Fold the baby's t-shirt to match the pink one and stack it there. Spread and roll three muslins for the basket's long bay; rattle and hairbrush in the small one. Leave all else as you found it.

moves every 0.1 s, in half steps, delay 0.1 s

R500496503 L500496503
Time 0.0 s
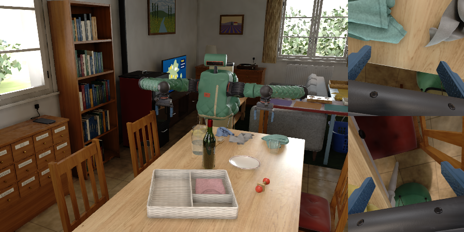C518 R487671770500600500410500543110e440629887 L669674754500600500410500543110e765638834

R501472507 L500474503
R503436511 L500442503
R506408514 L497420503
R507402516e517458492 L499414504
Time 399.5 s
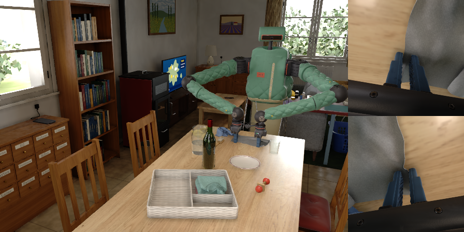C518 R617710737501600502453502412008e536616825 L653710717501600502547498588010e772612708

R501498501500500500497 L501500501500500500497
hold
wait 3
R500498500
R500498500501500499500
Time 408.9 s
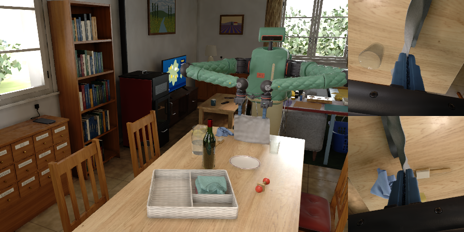C518 R621658735500600500457500410002e533590825 L659659718500600500543500590002e784586708

R499446499 L500448500
R500452500e506478492 L500450500
R500468500e503486494 L500468500
L500488500
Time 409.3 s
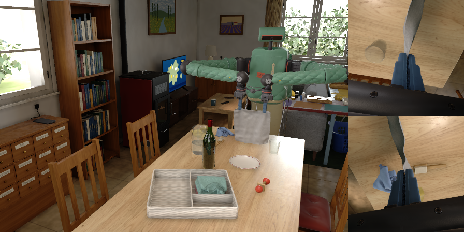C518 R620647735500600500457500410002e533585825 L658647717500600500543500590002e784580709

L501500501
hold
hold
hold
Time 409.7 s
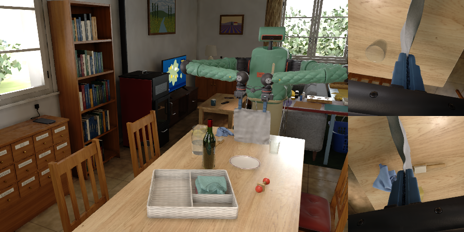C518 R620647734500600500457500410002e533584825 L658647717500600500543500590002e784579709

hold
hold
hold
hold
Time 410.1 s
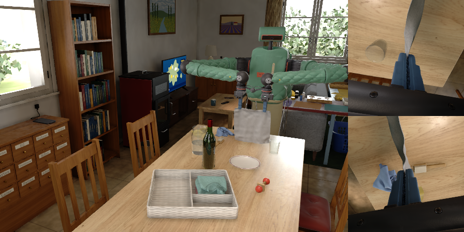C518 R620647735500600500457500410002e533584825 L658647717500600500543500590002e784579709

hold
hold
hold
hold
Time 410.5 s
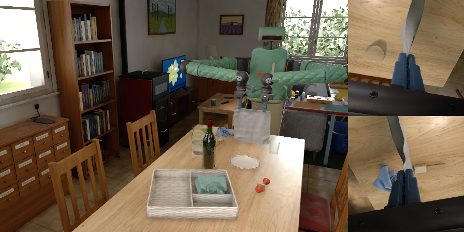C518 R620647735500600500457500410002e533584825 L658647717500600500543500590002e784579709

R499508496 L497508494
R497520492 L496520490
R501524501 L501524501500498500500
R507518516 L507520518
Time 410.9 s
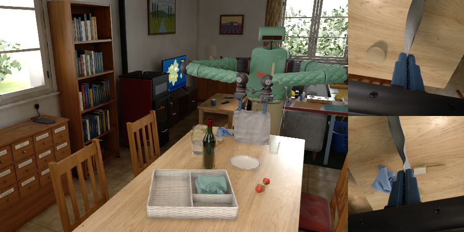C518 R620650733500600500457500410002e533586825 L658650716500600500543500590002e783580709

R513516527 L513516527
R514518531 L514518531
R520532540 L518530541
R524548550 L523546551
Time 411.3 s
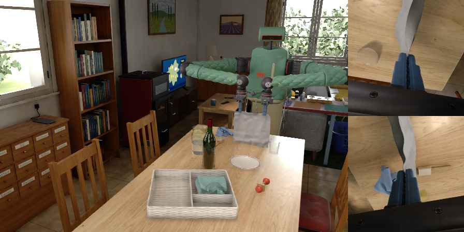C518 R622654738500600500457500410002e532588826 L660654720500600500542500591002e785583709

R524554555e496530507 L527556555e500528500
R525554557e496528507 L527556555e506532497
R527554558e496530507 L527554558
R527554558 L527554558
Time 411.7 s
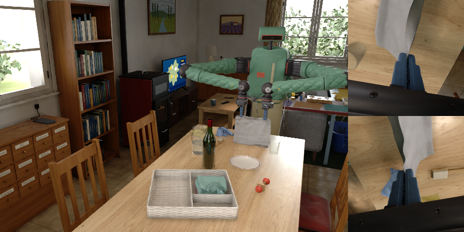C518 R628667750500600500457500410002e531594828 L665667732500600500542500591002e787588709

R528554557 L525554557
R528554557 L525554557e499534501
R524550552497500500500 L524550552497500500500e500528500
R521546547494500503500 L524546547494500503500
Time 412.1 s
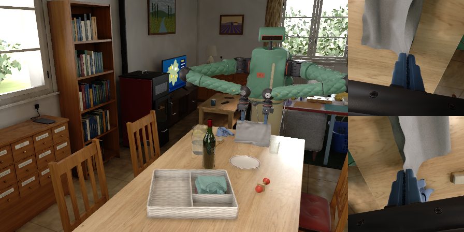C518 R633679762500600500457500410002e530600830 L671679744500600500542500591002e789596709

R518544544494500503500 L521544544494500503500
R521542544494500503500 L521542544494500503500
R521544544494500503500 L520542542494500503500
R521544544493498504500 L521544544493500504500
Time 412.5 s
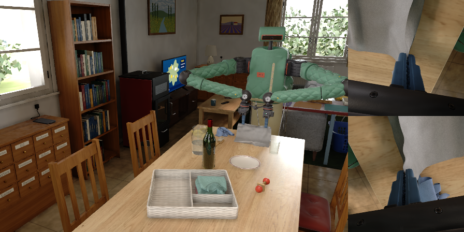C518 R637687770498600496457495410002e530607832 L675687752498600496542504591002e789602710

R521542544493498504500 L520544545493500504500
R520542542494500503500 L520542545494500503500
R520536540496500501500 L518534538494500503500e492524503
R516528535496500501500 L517528534494500503500e492520503
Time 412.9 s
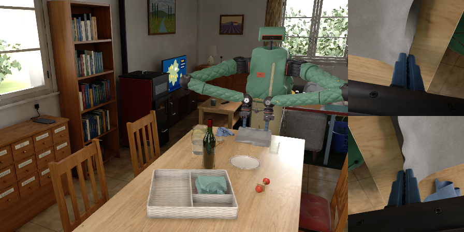C518 R641697779496600491458490410002e531615832 L679697761495600491542510590002e789610711

R514526534494500503500 L516526533496500501500e493526504
R514524531 L514526534496500501500
R511518523 L510518524500500500500
R508512517501500499500 L507510516
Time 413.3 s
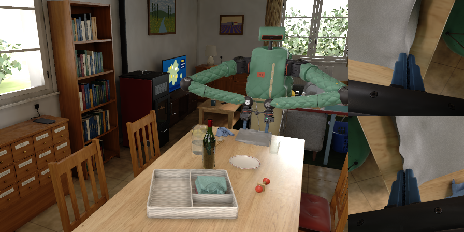C518 R645704787494599488458487410002e533620832 L682704769494599488542514590002e788615711

R507508513503500497500 L506508511503500497500
R506506511504500499500 L506508511503500497500
R503504508 L504504507
R501500504501500499500
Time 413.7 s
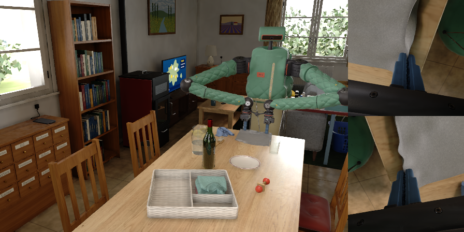C518 R646706789495599490458489410002e533623833 L683706771496599490542511590002e787617712

L501498501
hold
hold
hold
R500496497508498497500 L500496500510498496500
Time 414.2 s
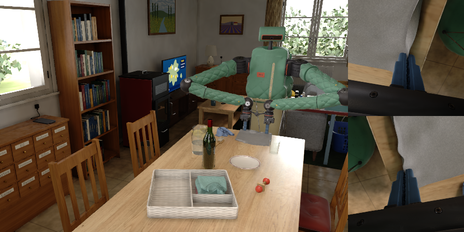C518 R646706789496599491458490410002e533623833 L684706771496599490542511590002e787618712

R500494494518496493500 L500492497520496492500
R499492493521496490500 L499490496523496492500
R499490493523496489500e499480493 L499492496523496492500
R497490494524496490500 L499492496524496490500
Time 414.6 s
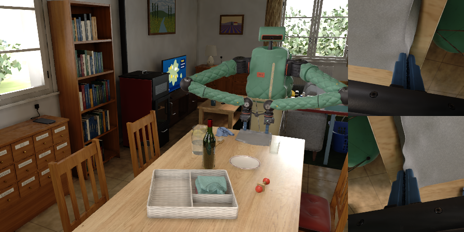C518 R645706788501600503460503408002e533621833 L683705770501600503540497592002e789616712

R497490494524496490500 L499490496524496490500
R497496492527496490500 L499494496525498489500
R496498490530498487500 L497498494530498487500e493500499
R496498490531500486500 L499500493533498487500
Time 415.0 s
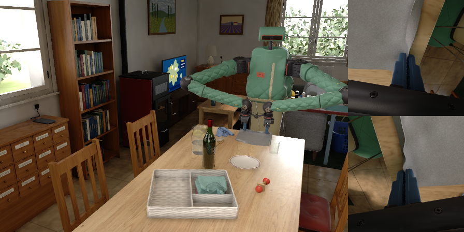C518 R645704786509597523464524410002e533618831 L683704769509597522537476590002e790615712

R496498490531500489500 L499498493533500487500
R496498487531500489500 L497498494531500486500
R497498489533500487500 L496498493530500487500
R497500492530500487500 L497500494531500489500
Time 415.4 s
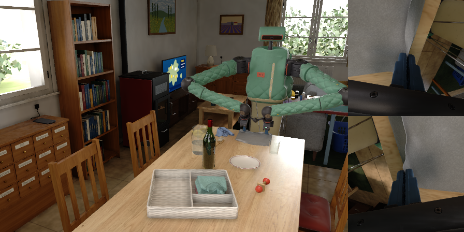C518 R644704783518588544467548418002e535620828 L682705767518588544533452581002e788617712

R497502494528500489500 L499502496528500489500
R497504494527500490500e518520479 L499504496525500489500
R497506494527500490500 L499506496527500490500
R497506492525500489500 L499506496527500490500e476524501
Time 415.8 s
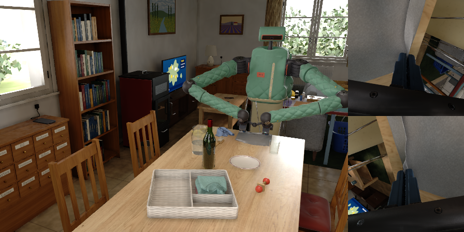C518 R643705781525575562472566431002e538624825 L681705765525575562528434569002e786622712

R497506492525500489500 L499506496527500490500
R497504494527500490500 L497504494525500489500
R497504494525500492505 L499504496525500489510
R499500499514500494500 L499500499514500494505
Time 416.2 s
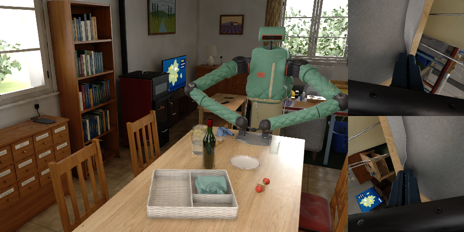C518 R642707779530559575478581446002e541629822 L681707764530559575522419555002e782627713

R501496501504500499508 L500496503503500500506
R503496506499500501500 L503498506
R503496506496500501504 L503498506496500501505
R500496506496500501500 L501496504
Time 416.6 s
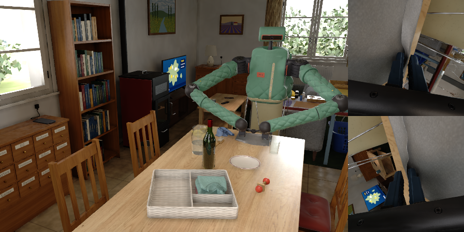C518 R642707779531556577479583448013e543631821 L681707764531556577521417551012e781629714

R500496503496500501500 L501498504496500501500
R500496500494500503500 L500496500493500501500
R500496497490500504504e500490494 L499496499489500503504
R499496496489500506500 L499496496487500504500
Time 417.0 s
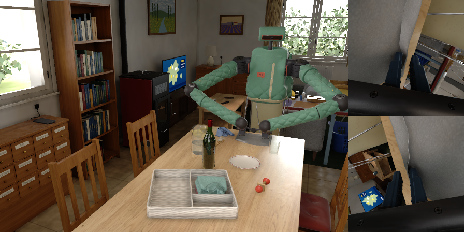C518 R642707779530559575478581445018e542630822 L681706764530559575522419555017e782628713

R497496494487500504503 L499496496489500506503
R497494494487500504500 L497494494487500507500
R499492496484500507503 L497494492484500507503
R499492496482500507500 L497492492482500507500e494480494
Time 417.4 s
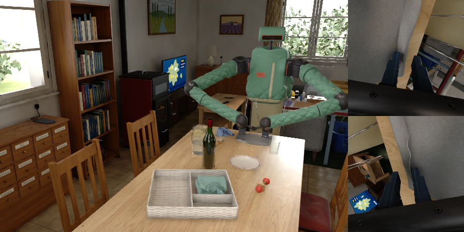C518 R642706778528566570475575439021e541627822 L680706763528566570525425561021e783625713

R499490499482500507506 L496490493482500507506
R500490503477500508500 L499490499476500510500
R503490508472500511505e489472506 L503490506472500511505
R504490510467500513500e487474510 L504490510469500511500
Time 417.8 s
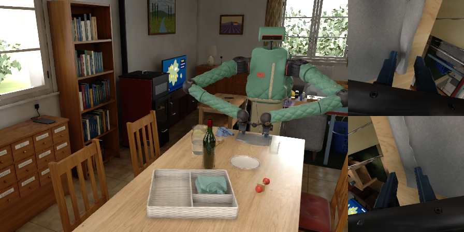C518 R641705777524577559471564429030e538623824 L680705761523577559529436571030e785620712

R504488507467500513505e487480513 L504490510467500513505
R503490508467500513500e489482511 L503488508467500513500
R503490508467500513504e490482510 L503488508467500513504
R501494510470500513500e492486508 L504494510469500511500
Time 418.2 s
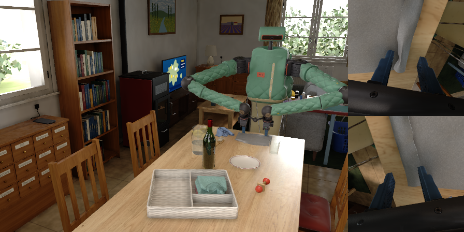C518 R642703779516591539466542416040e535617827 L681703763516591539534458584040e788614711

R504498510472500511503 L504498510472500511503
R506502511472500511500 L506502511472500511500
R507500513470500513503 L504500513470500513504
R504500513470500513500 L504500513470500513500
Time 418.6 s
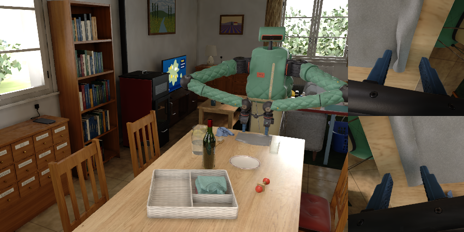C518 R643703781506599516463517409050e533615829 L681703765506599516537483591051e789612711

R504498513473500510500 L506500511472500511500e490498499
R503498508483500506500 L504498507483500506500e494496497
hold
hold
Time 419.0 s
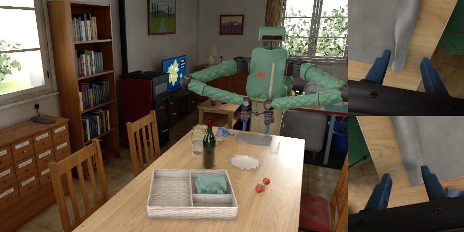C518 R643703783500600500463500407049e532616831 L682703767500600500537500593050e788612711

hold
R503512503493500504480 L500512506493500504479
R504524507486500506500 L501524507486500506500
R504524507 L503524506
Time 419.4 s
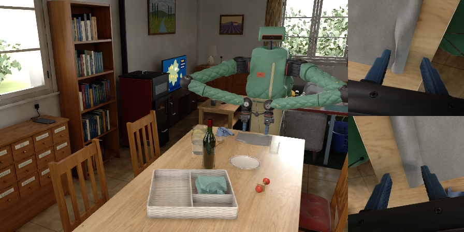C518 R644705783498600496463496407049e533616831 L682705767498600496537504593050e788612711

R500516503496500501483 L501518504496500501485
R500514500 L501516501
R500514500500500500495 L500512500500500500494
R499508499 L500506497
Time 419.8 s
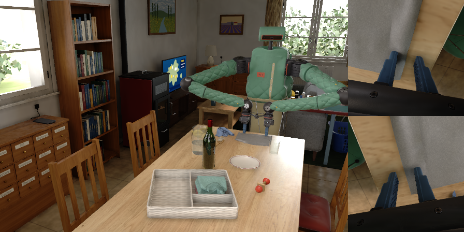C518 R644709783497600493463493408023e533620831 L682710767497600493537507593022e787616711

R497500497500500500494 L500502497500500500494
R499496496 L499500496
R499498496499500501494 L499498496499500501495
R499498496 L499498496
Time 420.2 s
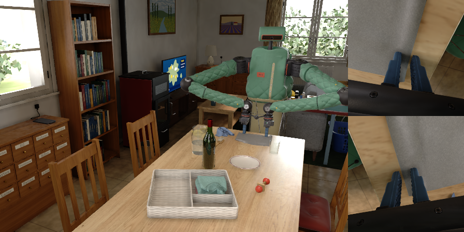C518 R643710782497600493463493408011e533620831 L682710766497600493537507593011e787617712

R500498497499500501497 L499498496499500501496
R500496497 L499498496
R499498496500500500494 L499498496499500499495
R499498496 L499498496
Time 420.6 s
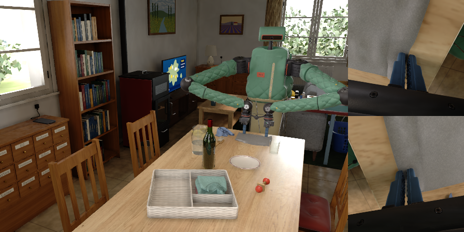C518 R643710781497600492463492408000e533620831 L681710765497600492537508592000e788616712

R499498496497500500500 L497498497499500501500
hold
hold
hold
hold
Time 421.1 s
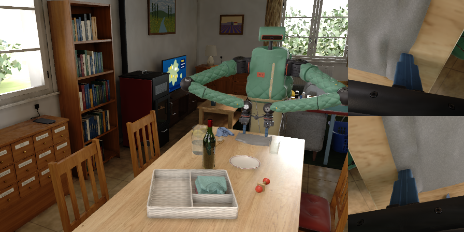C518 R642710780497600491463491408000e533620831 L681710764496600492537509592000e787616712

hold
R500488500503500500500e499486493 L500488497501500499500
R500480500504500499514 L499480496504500499514
R503484503504500499500 L499484496504500499500
R504492510504500499528 L500492500504500499528
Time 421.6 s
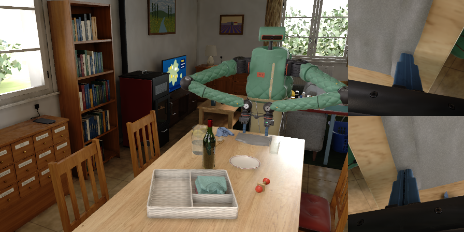C518 R642708780497600493462493408011e533618830 L681708763497600494537507593000e788615711

R504498513
R503500511501500499500 L500498503501500499500
R504506507 L500506503
R503512503 L500512503
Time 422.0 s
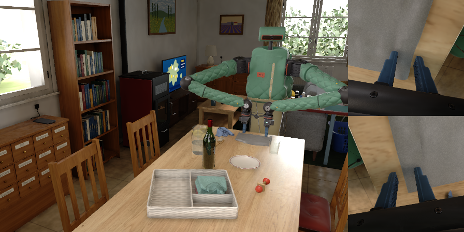C518 R643708782498600495462495407028e533618831 L681708763498600496537505593028e788614711

R501512501 L501512501
R500508500500500500496 L501508501500500500497e496500499
L500504500
R500500500500500500493 L500500500500500500493
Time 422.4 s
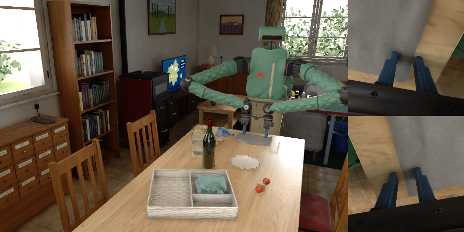C518 R643710782498600496462495407028e533620831 L681710764498600496537505593028e787615711

L500500497
R499498499500500500496 L500500497500500500497
R500498497
R500500497500500500497 L500500500500500500496
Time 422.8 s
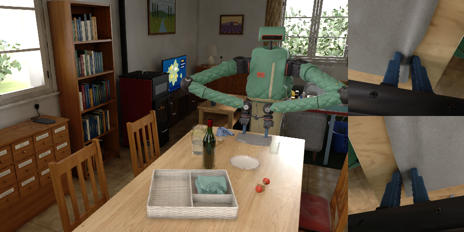C518 R643710781498600496463495407017e533620831 L680710763498600496537505593018e787615711

R499498499 L501500499
R499498499500500500496 L501500499500500500496
R499500499 L499500499
R500500497500500500497 L499500499500500500497
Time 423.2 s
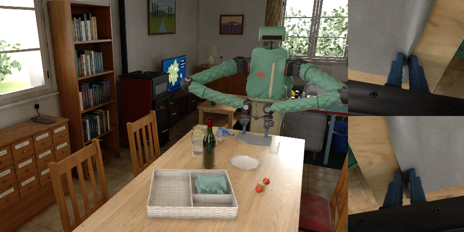C518 R643710780499600496463495407012e533619831 L680710762498600496538505593011e787615711

hold
R499500499500500500497 L501500499500500500497
R499500499
R499502499 L500502500
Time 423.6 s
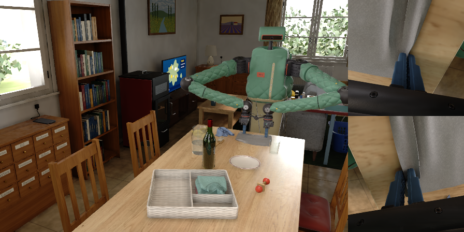C518 R642710780499600496463495407006e533619831 L680710762498600496538505592002e787615711

L499500499
R499502501
hold
R501500501500500500495
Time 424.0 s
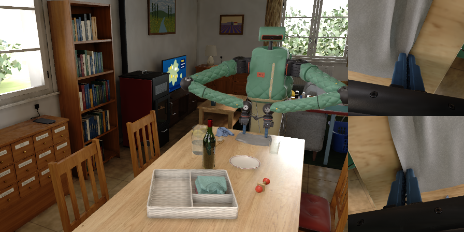C518 R642710779499600496463495407004e533619831 L680710762498600496538504592002e787615711

hold
hold
hold
hold
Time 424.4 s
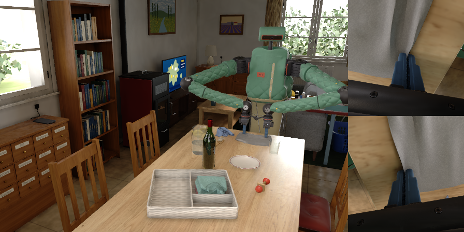C518 R642710779499600496462495407002e533619831 L680710762498600496538504592002e787615711

hold
R499488501504500499500 L503490503504500499500
R499478499511500497500 L504478507510500496500
R499476496514500494500 L501476504514500494500
R499480496516500493500 L500482500516500493500
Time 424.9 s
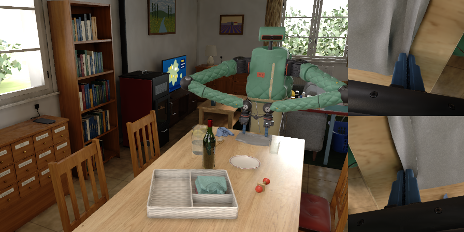C518 R642709779500600499462499407002e533618830 L680708762500600499538501593002e788613711

R497484494517500494500 L500486497516500493500
R497486494518500493500 L499486496518500493500
R497488492523500492500e506492486 L499488493523500492500
R494490489528500489500e510494482 L496490490528500489500
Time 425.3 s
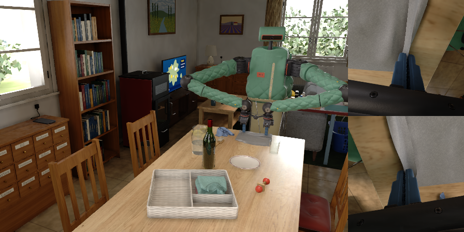C518 R641705777506599514463515408002e533616829 L680705761505599514537485592002e788611711

R496492487531500489500 L496492490530500487500
R496492487530500487500 L496492490530500487500
R496494490525500489500 L496494493527500490500e484510499
R496496493524500490500 L497496494524500490500e484512499
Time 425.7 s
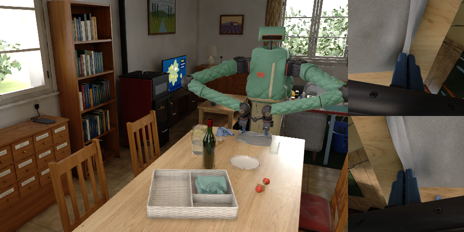C518 R640704774514593535465537414002e535615826 L679704758514593535535463586002e787612711

R499498496524500490500 L499498496524500490500
R499500496523500492500 L499500496524500490500
R499500496523500492500 L497500494523500492500
R497498494524500490500 L499498493523500492500
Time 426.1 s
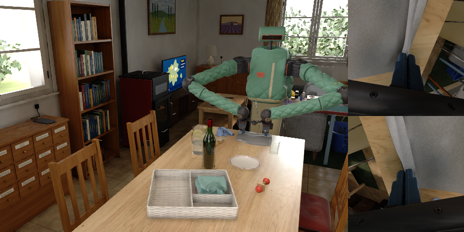C518 R639704773521584550468554422002e537618824 L678704757520584551532446578002e785615711

R497500494527500490500 L499502496525500489500
R499504493528500489500 L499504496530500487500e469526500
R499506493530500487500e527526470 L497504494530500487500
R497506494530500487500 L499504493530500487500
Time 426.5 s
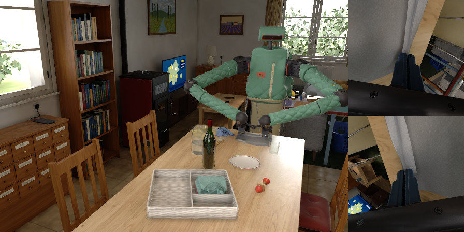C518 R639705771527570566474571435002e540623821 L677705755527570566527429565002e781619711

R499508499528500489500 L499508496528500489500
R500510500525500492500 L500510500524500490500
R500504500514498494500 L500506503514500494500
R501500501504498499500
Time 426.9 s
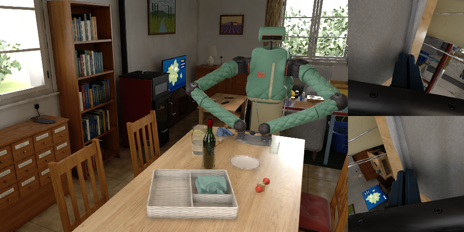C518 R638707770532555577479583449002e545628817 L677706754531555577521417551002e776626712

hold
hold
hold
L500498500
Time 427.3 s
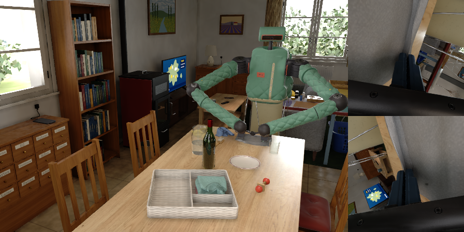C518 R639707770532553578480585450002e545629816 L677707755532553579520415549002e776627712

R499498501
L500498500
hold
R500498503
